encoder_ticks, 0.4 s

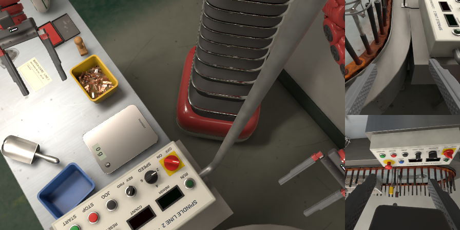R joints 107 23 -34 12 31 -39 123, 551 -482 454, 61 44 -66, -55 84 4, 80. L joints 15 11 10 25 67 -31 149, 684 140 327, 57 -61 -56, -68 -73 10, 80. Torso joints 812. Camera 830 -138 1169, -33 -5 -94, -17 99 0
3271,2309,1659,2190,2403,1609,3451,80,2222,2174,2161,2334,2815,1696,3739,80,812

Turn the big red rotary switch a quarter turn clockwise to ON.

3045,2232,1669,2267,2114,1600,3074,46,2222,2174,2161,2334,2815,1696,3739,80,813
